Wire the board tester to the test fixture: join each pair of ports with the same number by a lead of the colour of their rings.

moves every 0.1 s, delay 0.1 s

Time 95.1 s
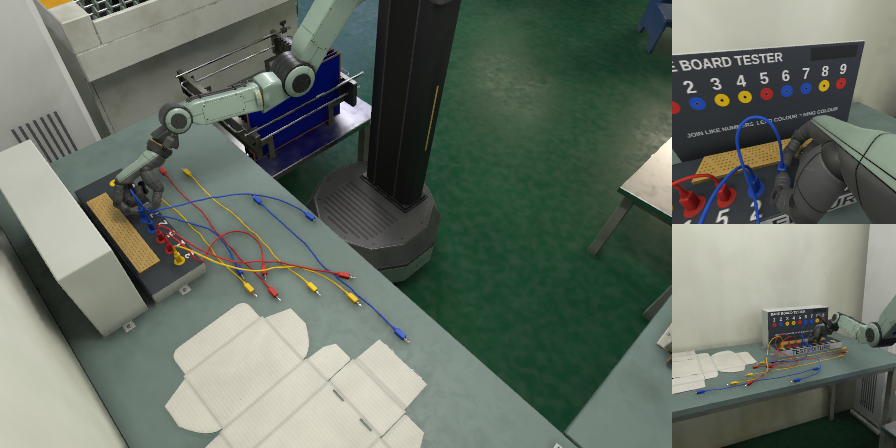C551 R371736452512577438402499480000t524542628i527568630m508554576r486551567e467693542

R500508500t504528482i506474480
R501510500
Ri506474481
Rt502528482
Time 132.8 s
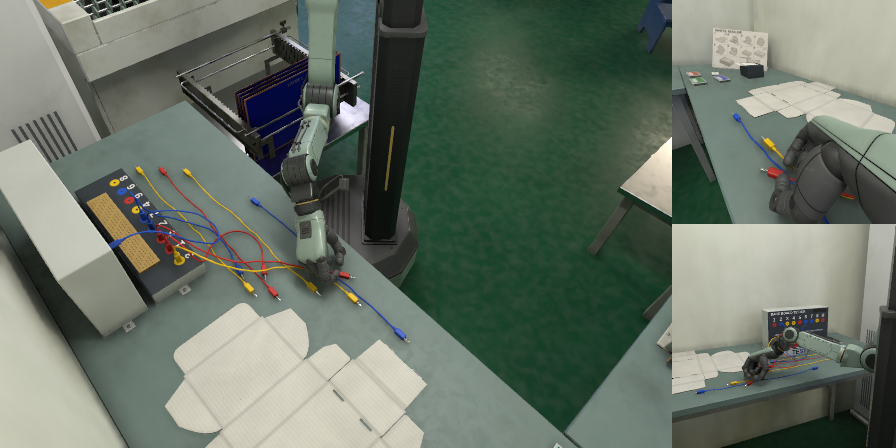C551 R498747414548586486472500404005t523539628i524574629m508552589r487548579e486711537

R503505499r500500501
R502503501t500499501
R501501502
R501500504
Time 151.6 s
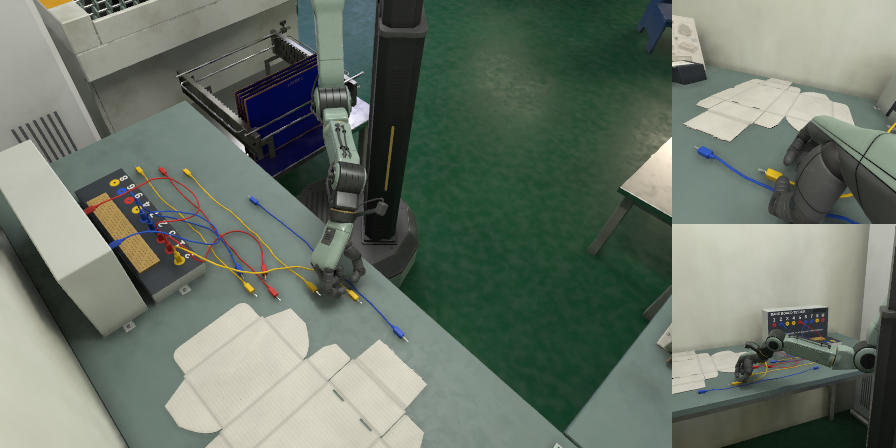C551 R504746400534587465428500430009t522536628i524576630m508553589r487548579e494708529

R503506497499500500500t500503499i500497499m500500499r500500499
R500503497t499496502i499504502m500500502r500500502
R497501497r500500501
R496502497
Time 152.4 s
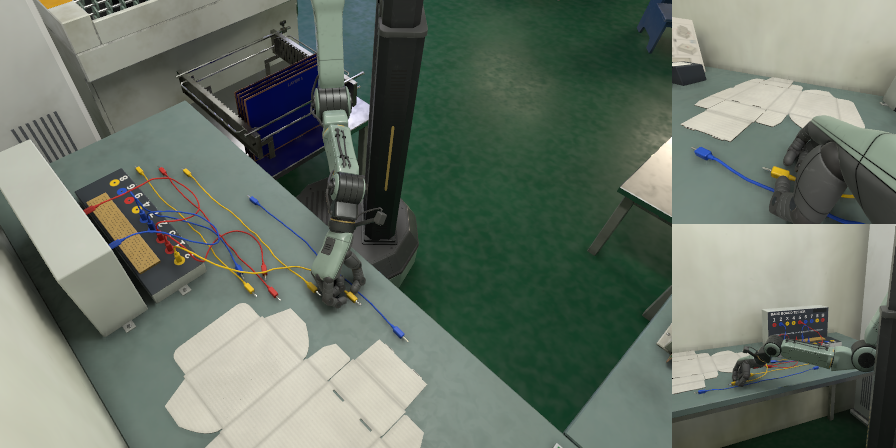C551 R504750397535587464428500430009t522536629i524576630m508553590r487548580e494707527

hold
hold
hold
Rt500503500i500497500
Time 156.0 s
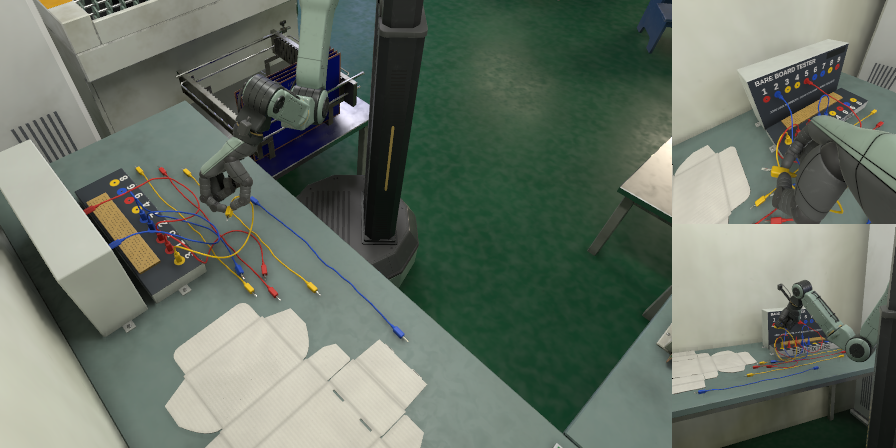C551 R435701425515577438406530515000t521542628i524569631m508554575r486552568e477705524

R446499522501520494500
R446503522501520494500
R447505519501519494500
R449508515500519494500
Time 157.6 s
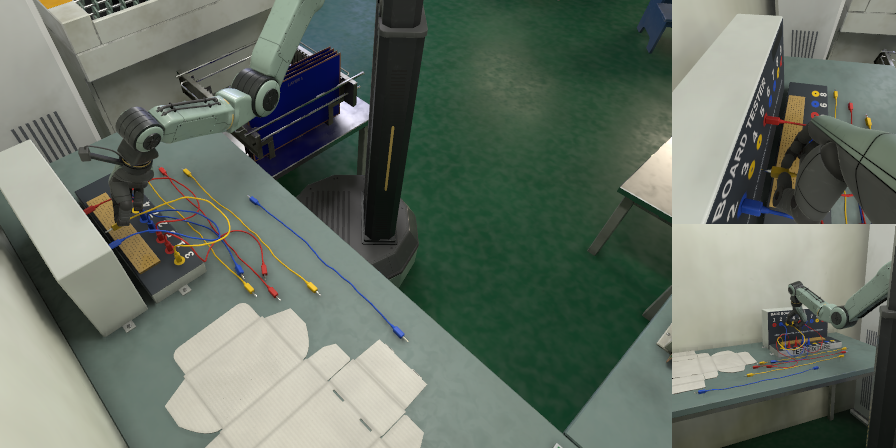C551 R373713424487578439454550573000t521543629i524569632m508554575r486552568e446681504

hold
hold
hold
R498499497501501499500
R496499494502502498500
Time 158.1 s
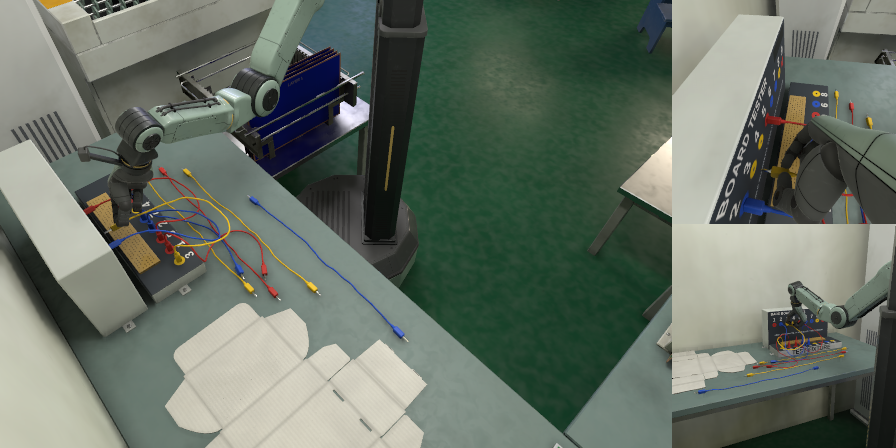C551 R373713423487578439454550574000t521543629i524569632m508554575r486552568e446681504

R496498495
R497499498
R497500499
R497499498
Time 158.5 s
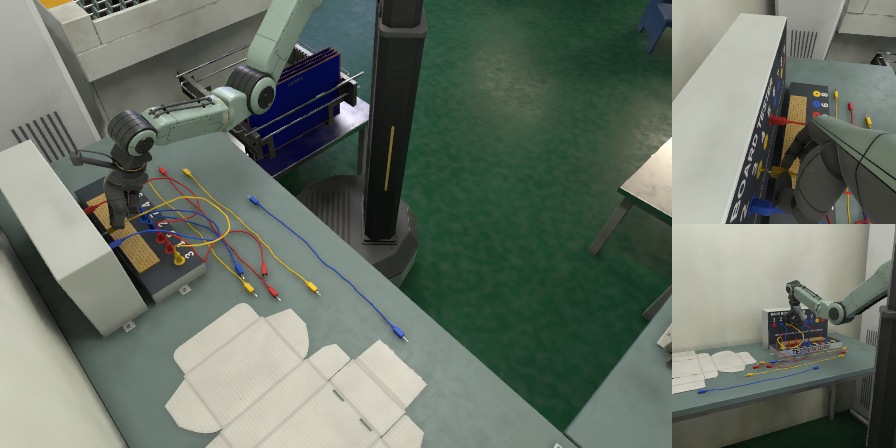C551 R371713422487579441456549575000t521543629i524569632m508554575r486552568e444677502

R497499497
R497500497
R498500498
hold
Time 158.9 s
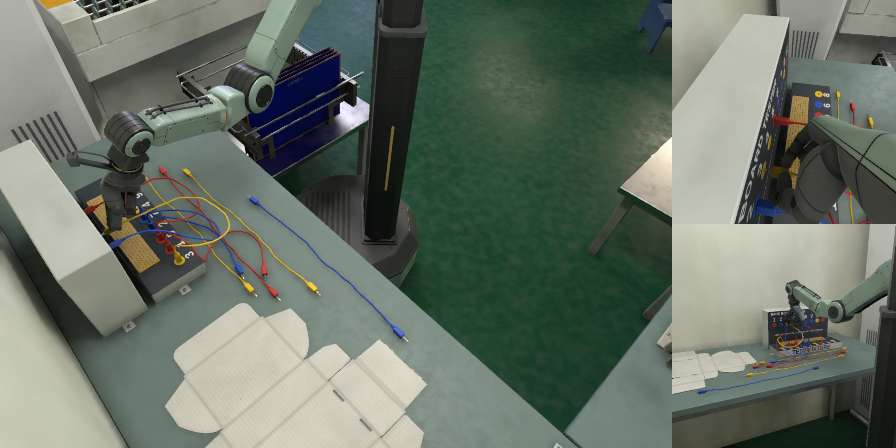C551 R370713421487579440456549575000t521543629i524569632m508554575r486552568e443676501

hold
R496500497
R493500494
R494500495
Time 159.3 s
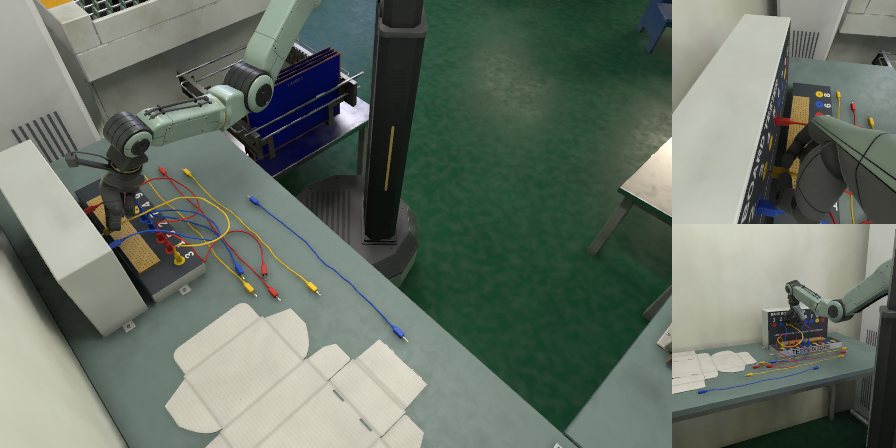C551 R369713420487579440456549575000t520543629i524569632m508554575r486552568e443675500

hold
hold
Rt506523486i505475483
R499501499t502508496i502491495
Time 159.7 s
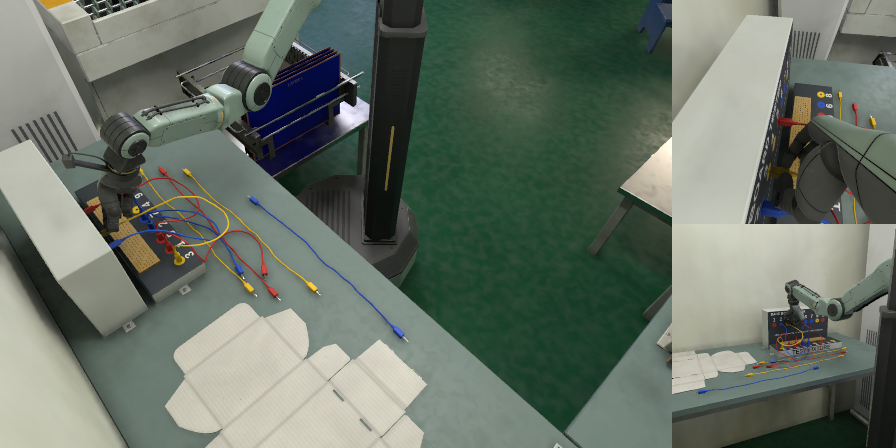C551 R369713419487579440456549575000t519543628i524569633m508554575r486552568e442673499

Rt500499500i499500500
Ri500501500
R500500499t500499500i500501500
R501500500t500499500i500501500
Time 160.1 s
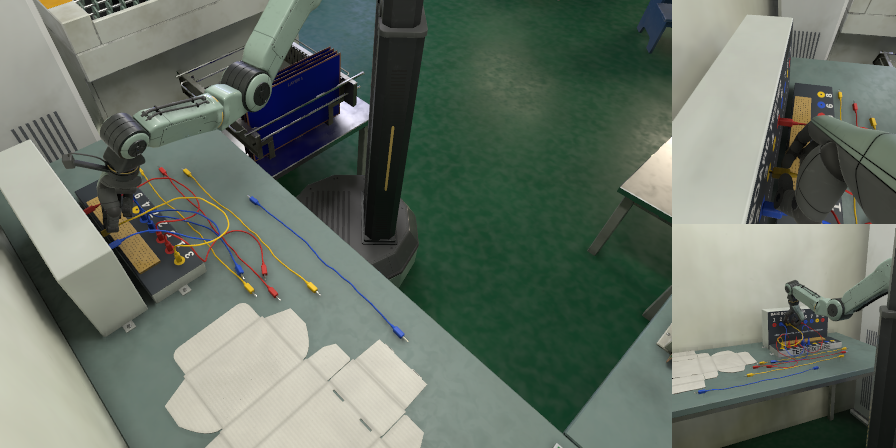C551 R368713419487579440456549575002t519542629i524570633m508554575r486552568e442674500

R504502502t500497500i499503500
R507503504t501493500i499507499m500499504r500498503
R508503504t502495500i499505498m500498508r500497507
R507503504t503498500i500502498m500498509r500497508
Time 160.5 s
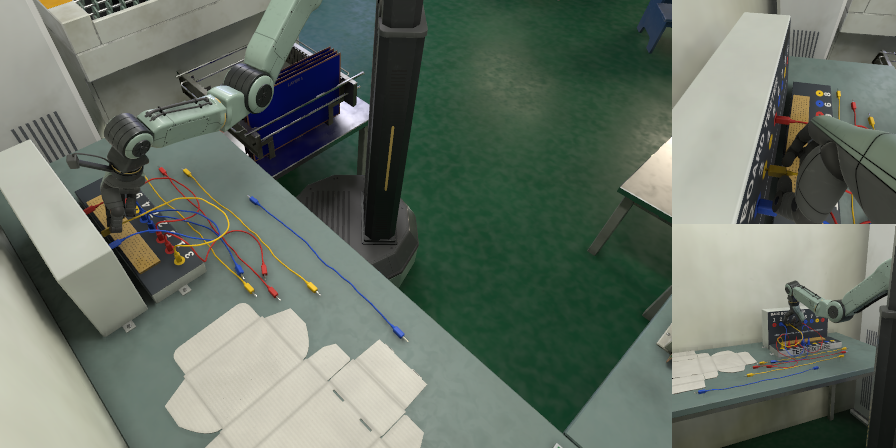C551 R370713420487579440456549575009t519537628i523576632m508553578r487551570e443675500

R504502503t502501500i500499499m500500508r500499507
R501500501t501502500m500500506r500500505
Rr500500503
hold
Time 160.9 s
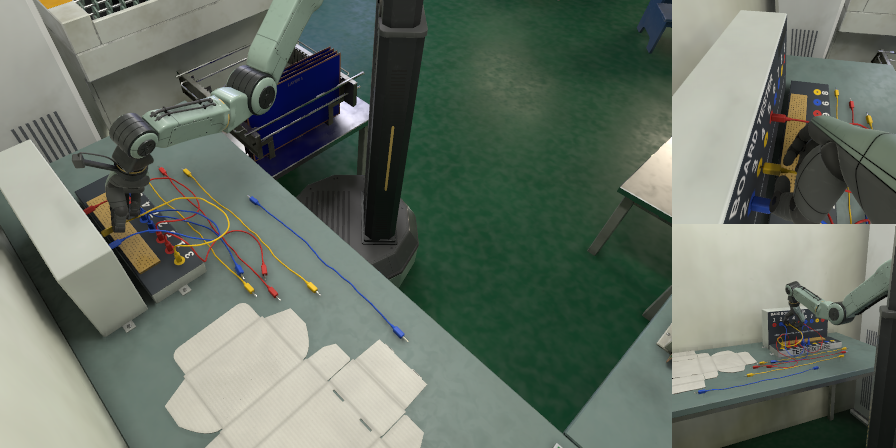C551 R372714421487579440456549575008t522537629i524576631m508552588r487549578e445677501

Ri500498500r500500501
Rt500503500i500495500
hold
Rt500503500i500495500
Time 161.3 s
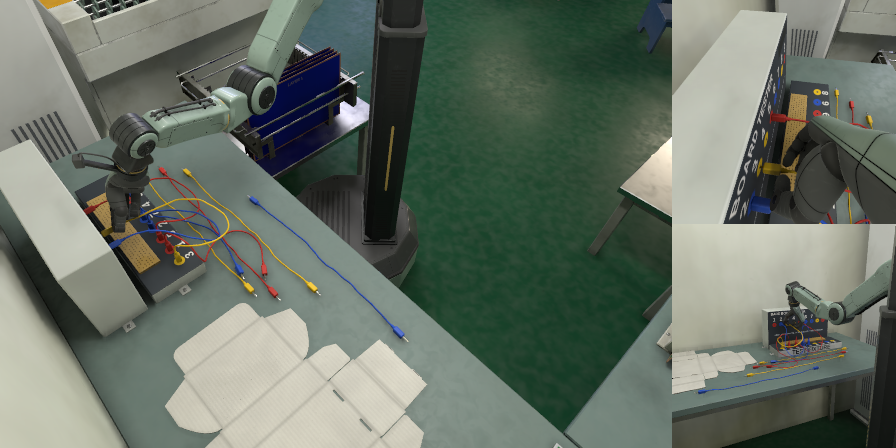C551 R372714421487579440456549575004t522539629i524572631m508552589r487549580e445677501

Rt500503500i500495500
Ri500495500
Rt500503500i501495500
Rt500499500i500499500
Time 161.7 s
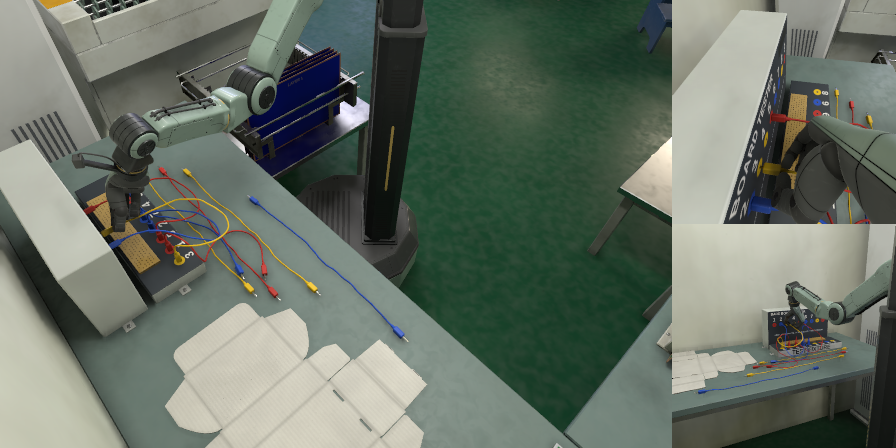C551 R372714421487579440456549575000t522542629i524567631m508552589r487549580e444677501

Rt501511494i502489493m500500499r500500498
Rt503522487i504480485m500500496r500500496
Rt505530480i507472478
R497500498t505530480m500500496r500500496
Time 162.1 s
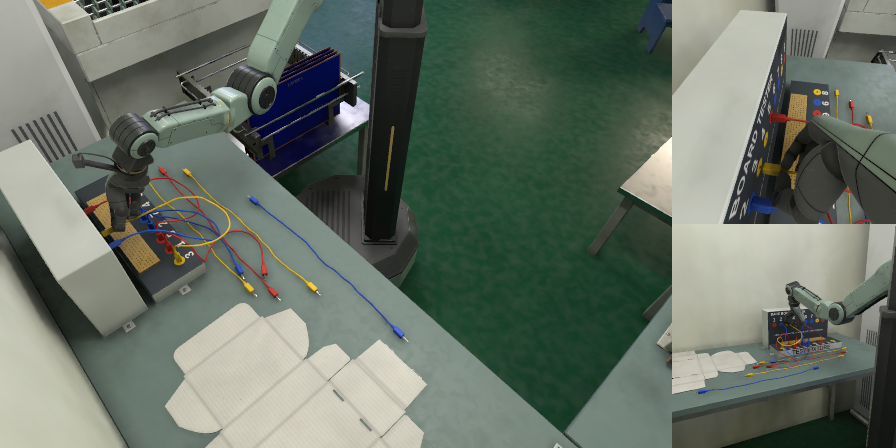C551 R372714421487579440456549575000t522542629i525567631m508552586r487549577e445677501

R494500495m500500496r500500497
R492499493t505530480m500500496r500500497
R489499490t506530480i507471477m500500496r500501497
R487500489
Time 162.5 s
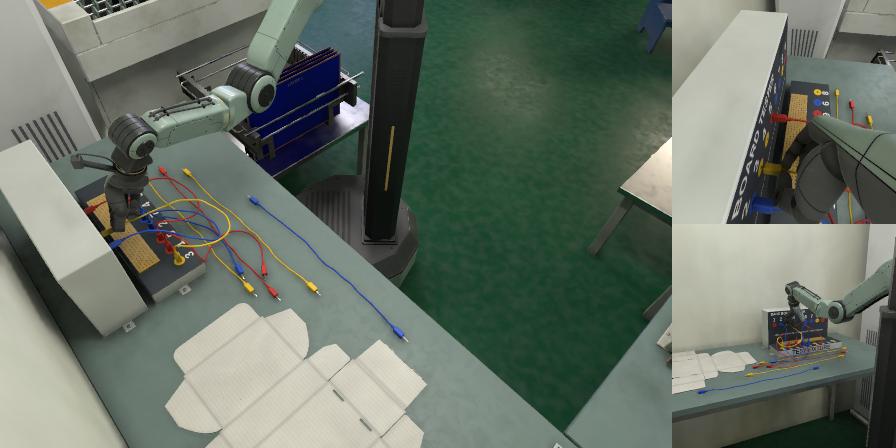C551 R371714420487579441456549575000t520543629i524568632m508552581r487549573e444676501

R488501489m500500496r500501497
hold
Rm500501498r500501497
R494499495
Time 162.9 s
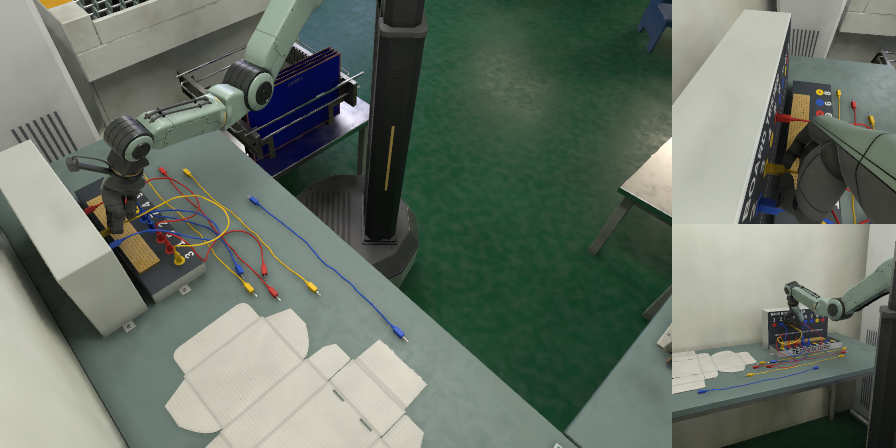C551 R370714419487580441457549575000t518544628i524567632m508552577r487550569e443673499

R499499499m500502499r500501498
R502499501
R503499503t509530479i507471478
R500496502i506474482
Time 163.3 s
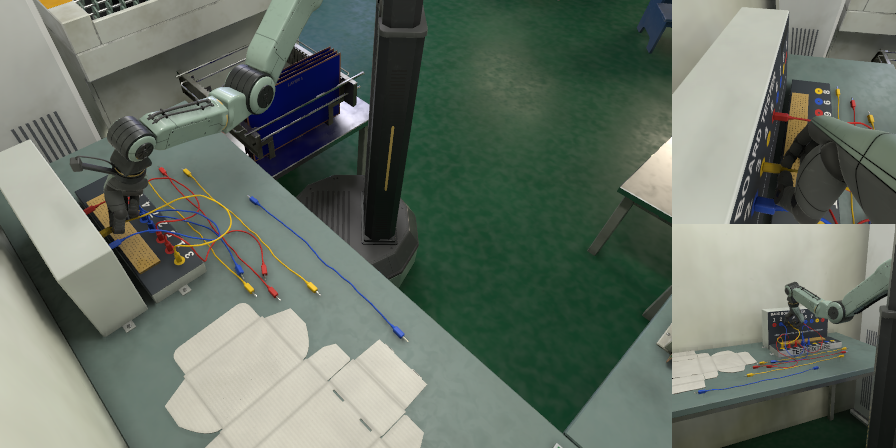C551 R371715420487579440456549575000t520546629i525563629m508554576r486551567e444676501

R500496502500500500500
hold
Rt507530479i506474480
hold
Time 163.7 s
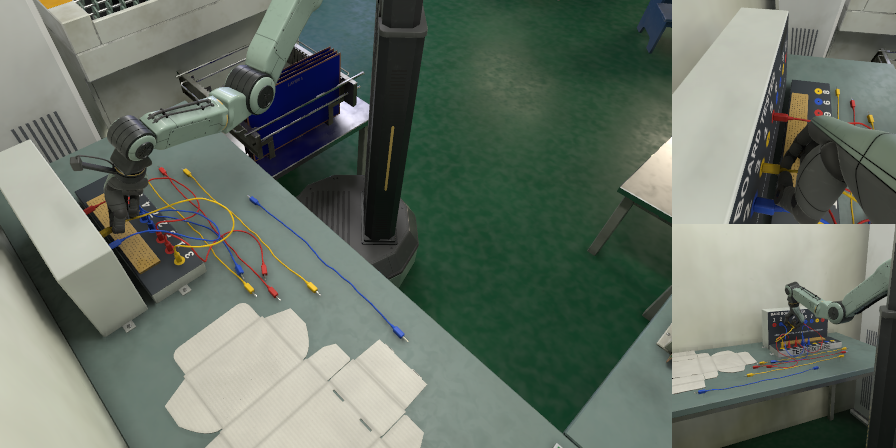C551 R371715420487579440457549575000t520546629i525562630m508554576r487551567e444676501

hold
hold
hold
hold
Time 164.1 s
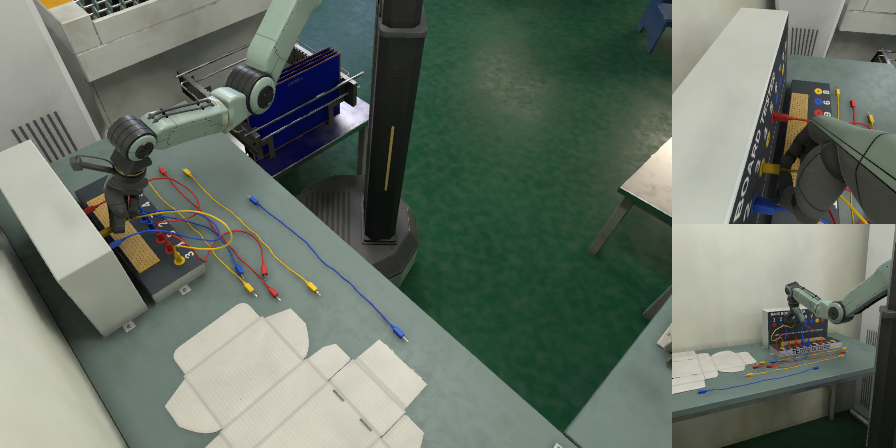C551 R371715420487579440457550575000t520546629i525563630m508554576r487551567e444676501

hold
hold
hold
hold
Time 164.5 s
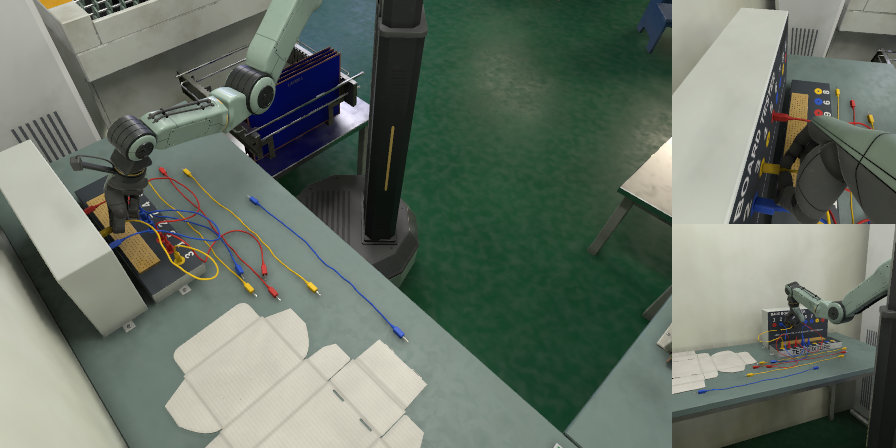C551 R371715420487579440457550575000t520546629i525563630m508554576r487551567e444676501

hold
hold
hold
hold
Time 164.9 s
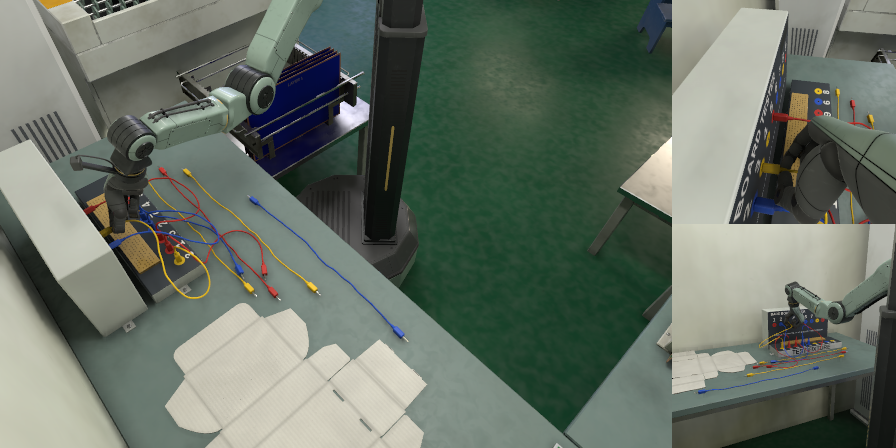C551 R371715420487579440457550575000t520546629i525563630m508554576r487551567e444676501

hold
hold
hold
hold
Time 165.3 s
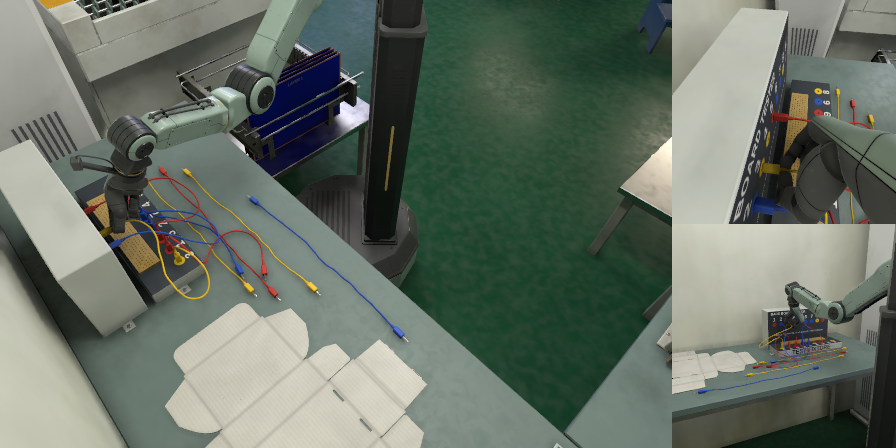C551 R371715420487579440457550575000t520546629i525563630m508554576r487551567e444676501

R499497500
R498496499t505521485i504482487m500499503r500499503
R499494502t503504496i500501497m500498509r500499506
R501490505t502490499i498514500m499498511r500496509
